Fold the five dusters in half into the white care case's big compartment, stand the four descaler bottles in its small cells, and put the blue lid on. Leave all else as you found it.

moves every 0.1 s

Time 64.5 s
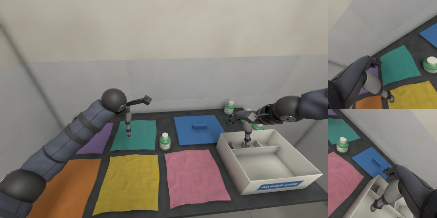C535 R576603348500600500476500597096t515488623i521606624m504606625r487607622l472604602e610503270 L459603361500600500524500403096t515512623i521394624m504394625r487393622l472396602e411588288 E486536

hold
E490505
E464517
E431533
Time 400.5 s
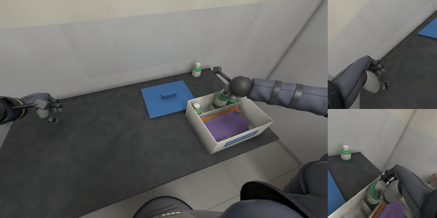C550 R576615373493594534570481569025t514523624i521564625m504562625r487558622l472559610e624557290 L399599325497599513520514403028t515475624i521432625m504432626r488431622l472429609e361554227 E485550

R500505499
R500505499
R500505499
R500505500
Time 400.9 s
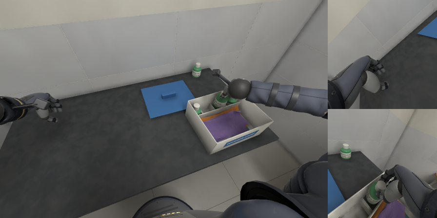C550 R576617373493594533570481569025t515523624i521564625m504562625r487558622l472559610e624558290 L399598325497599513520514403028t515475624i521432625m504432626r488431622l472429609e361554227 E485550

R500505500
R500505500
R500505499
R500505499
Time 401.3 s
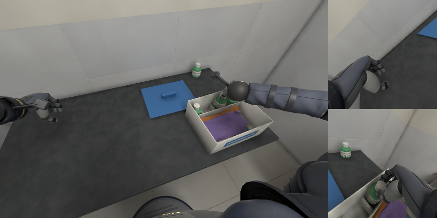C550 R577620373493594533570481569025t515523624i521564625m504562625r487558622l472559610e623559290 L399599325497599513520514403028t515475624i521432625m504432626r488431622l472429609e361554227 E485550

R500505500
R500504500
R500504500
R500505500
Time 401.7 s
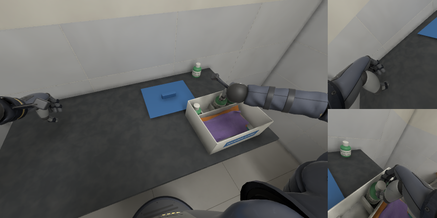C550 R577622373493594534570481569025t515523624i521564625m504562625r487558622l472559610e623559291 L399599325497599513520514403028t515475624i521432625m504432626r488431622l472429609e361554227 E485550

R500505499
R500505499
R500505500
R500505500
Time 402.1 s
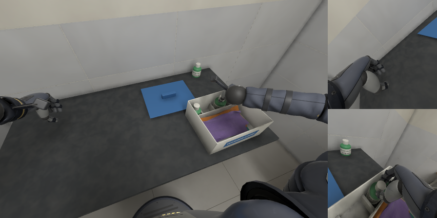C550 R577625373493594533570481569025t515523624i521564625m504562625r487558622l472559610e623560291 L399598325497599513520514403028t515475624i521432625m504432626r488431622l472429609e361554227 E485550

R500505500
R500504499
R500504499
R500503499
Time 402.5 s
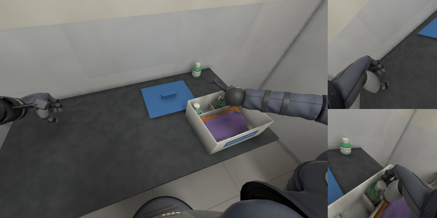C550 R577627373493594534570481569025t515523624i521564625m504562625r487558622l472559610e622561292 L399598325497599513520514403028t515475624i521432625m504432626r488431622l472429609e361554227 E485550

R500502500
hold
hold
R500500500
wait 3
Rt501516496
Rt500507498i500495499m500497499
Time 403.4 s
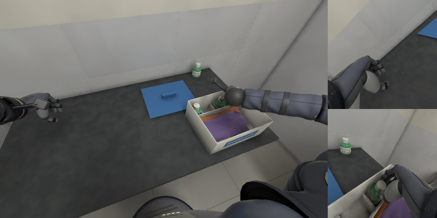C550 R577627373493594533570481569025t515524624i521565625m504562625r487558622l472559610e622561292 L399599325497599513520514403028t515475624i521432625m504432626r488431622l472429609e361554227 E485550

R500501500t500499500i500501500m500501500
Rt500498500i500502500m500502500r500502500l500502500
Rt500497500i500503500m500503500r500504500l500504500
Rt500496500i500503500m500504500r500505500l500505500
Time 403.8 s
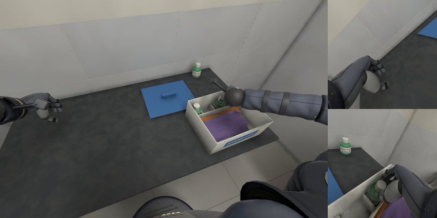C550 R577627373493594533570481569031t515521624i521568626m504565625r487560622l472562610e622561292 L399599325497599513520514403028t515475624i521432625m504432626r488431622l472429609e361554227 E485550

Rt500495500i500507500m500510500r500512500l500508500
Rt500499500m500508500l500513500
Rr500510500l500512500
Ri500501500r500506500
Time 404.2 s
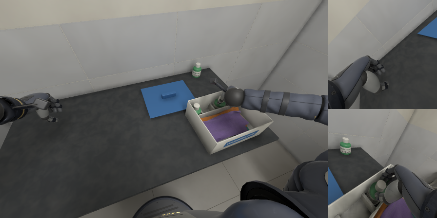C550 R577627373493594534570481569040t515519624i521574626m504574626r487572622l472575610e622561292 L399598325497599513520514403028t515475624i521432625m504432626r488431622l472429609e361554227 E485550

Rt500501500
hold
hold
R500497499
R500493499
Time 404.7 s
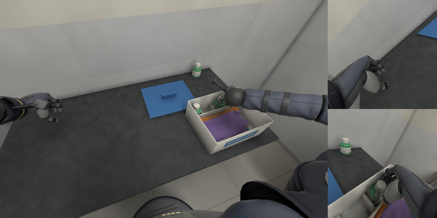C550 R577626373493594534570481569039t515519624i521574626m504574626r487575622l472577610e622561292 L399598325497599513520514403028t515475624i521432625m504432626r488431622l472429609e361554227 E485550

R500489500
R500486500
R500482500
R500480500
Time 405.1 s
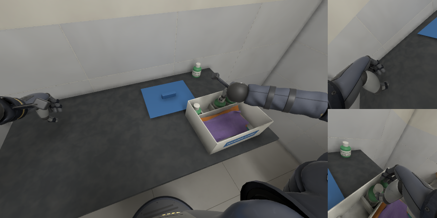C550 R577620373493594534570481569039t515519624i521574626m504574626r487575622l472577610e623559291 L399599325497599513520514403028t515475624i521432625m504432626r488431622l472429609e361554227 E485550

R500485500
hold
R500499500
hold
Ri500501500m500501500
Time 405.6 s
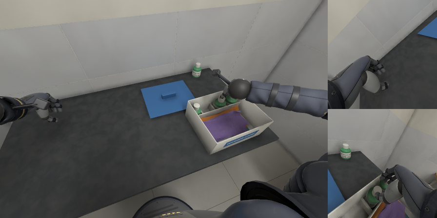C550 R577617373493594533570481569039t515519624i521574626m504574626r487575622l472577610e624559290 L399599325497599513520514403028t515475624i521432625m504432626r488431622l472429609e361554227 E485550

R499496503
R498491507t500499500m500501500r501501499l500501499
R497485512t500498500i500502500m500502500r501502499l501502499
R496482518i500501500m500501500
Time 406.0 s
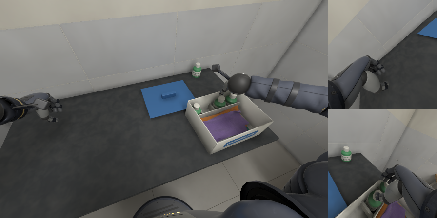C550 R576613377493594534570481569042t515518624i521576626m504575626r488576621l472578609e623558291 L399598325497599513520514403028t515475624i521432625m504432626r488431622l472429609e361554227 E485550

R495486527500499500500t500496500i500504500m500504500r500504500l500504500
R493493536500497500500t500499500i500501500m500501500r500501500l500501500
R492497542500496500500t500496500i500504500m500504500r500504500l500504500e483503523
R492499544500494500500t500499500i500501500m500501500r500501500l500501500e482501523
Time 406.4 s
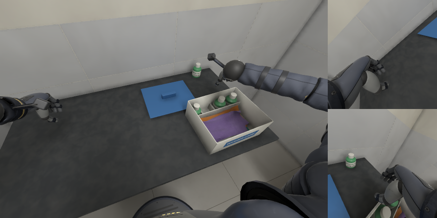C550 R573610393491594533567481572048t515515624i521579626m504579626r488579621l473581609e617560299 L399599325497599513520514403028t515475624i521432625m504432626r488431622l472429609e361554227 E485550

R493499544501494500500t500496500i500503500m500504500r500504500l500503500e481502522
R493500543501494500500l500502500e480504521
R492501542501495500500e477502523
R491503542500495500500
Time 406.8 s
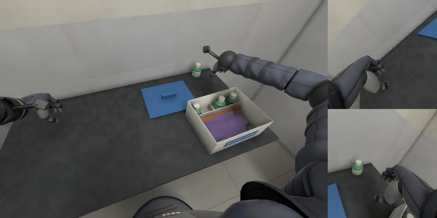C550 R569610411488594532561481577054t515512624i522580626m504582626r488582621l472583609e608560309 L399599325497599513520514403028t515475624i521432625m504432626r488431622l472429609e361554227 E485550

R490505543500496500500
R490507543501496500500
R491508538501497500500
R492507531501498500500
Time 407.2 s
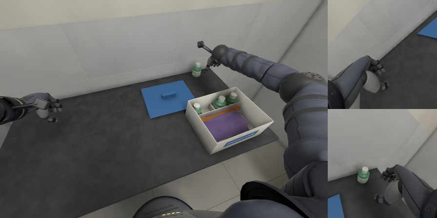C550 R565613428486594531556482581054t515512624i522581626m504582626r488582621l473584609e595563319 L399598325497599513520514403028t515475624i521432625m504432626r488431622l472429609e361554227 E485550

R494506524501498500500
R496505517
R498503510
hold
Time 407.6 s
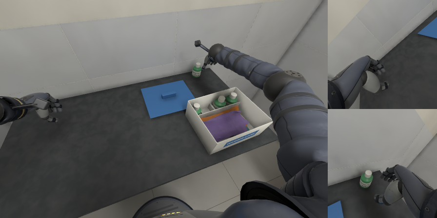C550 R564614434486594531555481581054t515512624i522581626m504582626r488582621l473584609e586564323 L399598325497599513520514403028t515475624i521432625m504432626r488431622l472429609e361554227 E485550

hold
hold
hold
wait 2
R501501500
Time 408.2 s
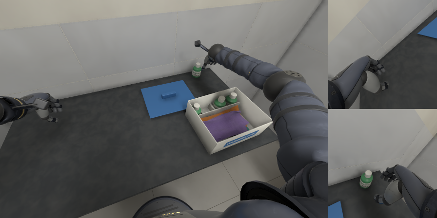C550 R564615434486594531555481581054t515512624i522581626m504582626r488582621l473584609e586564323 L399598325497599513520514403028t515475624i521432625m504432626r488431622l472429609e361554227 E485550

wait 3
R500499500
R502499500 B500500501
R503500499 L499500499 B500500503
R504500499 L497500497500499500500 B500500506
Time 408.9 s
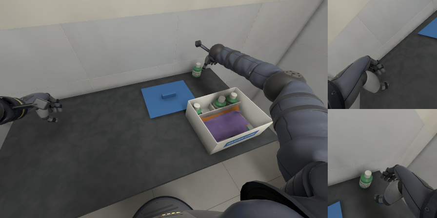C550 R565615434486594532555481581054t515512624i522581626m504582626r488582621l473584609e586564323 L399598325497599513520514403028t515475624i521432625m504432626r488431622l472429609e361554227 E485550

R505500498500501500500 L496500496 B500500509
R507499498 L496500496500499500500 B500500510
R510500497500501500500 L496500496500499500500 B500500512
R514500495500502500500 L497499496 B500500514
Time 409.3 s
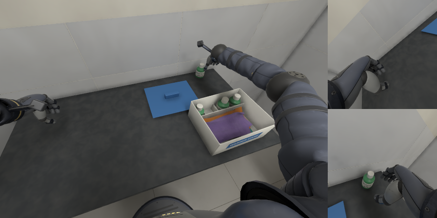C550 R568615433486594532556481581054t515512624i522581626m504582626r488582621l473584609e588564322 L398599324497599513522514403028t515475624i521432625m504432626r488431622l472429609e361554225 E485550

R517500494500503500500 L497499497500499500500 B500500516
R519499494500503500500e512495494 L497500497 B500500516
R522500493500503500500 L497500497500499500500 B500500518
R524500491500503500500 L498500497 B500500520
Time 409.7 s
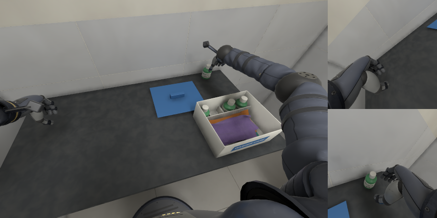C550 R576615431488594532559481578054t515512624i522581626m504582626r488582621l473584609e594563320 L396598322497599513523514404028t515475624i521432625m504432626r488431622l472429609e361553223 E485550

R525500490500503500500 L498499497 B500500521
R527499489500503500500 L498500497500499500500 B500500522
R529500488500504500500 L498500498 B500500523
R531500487500505500500 L498500499 B500500524
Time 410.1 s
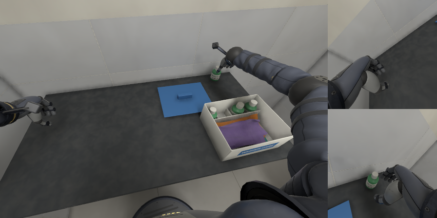C550 R587615426489594533563481575054t515512624i522581626m504582626r488582621l473584609e601563315 L395598321497599513524514404028t515475624i521432625m504432626r488431622l472429609e361553222 E485550

R532500487500505500500 L498500499 B500500524
R533500485500504500500 B500500524
R533500484500504500500 L500500499 B500500524
R534500483499505500500 B500500525
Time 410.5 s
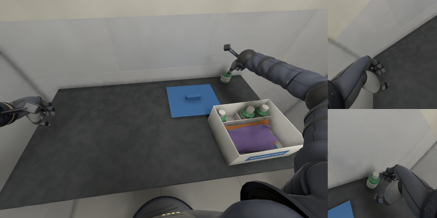C550 R600615421492594534568481571054t515512624i522581626m504582626r488582621l473584609e608562309 L395598321497599513524514404028t515475624i521432625m504432626r488431622l472429609e361553220 E485550

R533500483499505500500e516493484 L500500499 B500500525
R532500483500505500500 B500500524
R532499482500505500500 L500500500 B500500523
R532500481500505500500 L501500501 B500500522
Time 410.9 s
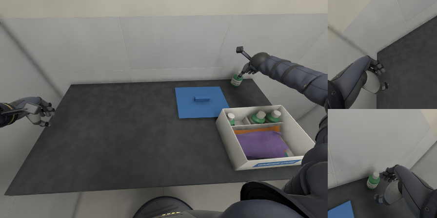C550 R615615412494594534573481565054t515512624i522581626m504582626r488582621l473584609e616560301 L395599321497599513524514404028t515475624i521432625m504432626r488431622l472429609e361553221 E485550

R531499481500504500500 B500500522
R530500481500504500500 L501499501 B500500521
R528500481500504500500 L502499502 B500500519
R526500482500504500500 L502500502 B500500517
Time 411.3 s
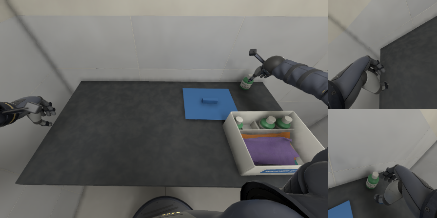C550 R627615405496594534577481561054t515512624i522581626m504582626r488582621l473584609e621559295 L395598321497599513524514404028t515475624i521432625m504432626r488431622l472429609e361553221 E485550

R525500483500504500500 L502500503500501500500 B500500516
R523500484500504500500 L502500502 B500500515
R520500485500503500500 L503500502 B500500513
R517500486500503500500 L503500503500501500500 B500500511
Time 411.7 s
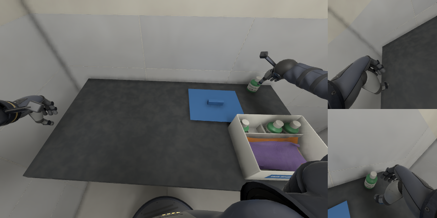C550 R638615397498594535580481556054t515512624i522581626m504582626r488582621l473584609e625557288 L396598322497599513523514404028t515475624i521432625m504432626r488431622l472429609e361554223 E485550

R516500488500503500500 L503500503 B500500509
R514500489 L503500503500501500500 B500500507
R511500491500502500500 L504500504 B500500505
R509500492 L504500504500501500500
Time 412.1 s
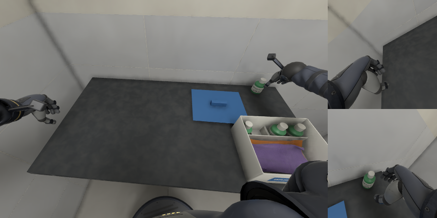C550 R644615393500594535582481553054t515512624i522581626m504582626r488582621l473584609e627556284 L398599324497599513522514403028t515475624i521432625m504432626r488431622l472429609e361554225 E485550

R507500494 L503500503500501500500
R506500495500501500500 L503500503500501500500
R504500497 L503500502
hold
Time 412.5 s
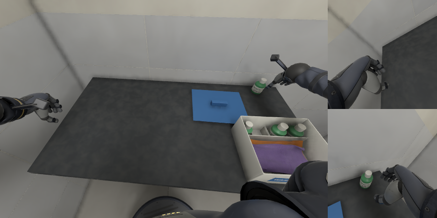C550 R646615391500594535583481552054t515512624i522581626m504582626r488582621l473584609e628556282 L399599325497599513520514403028t515475624i521432625m504432626r488431622l472429609e361554227 E485550

hold
hold
R501500505
R503500511
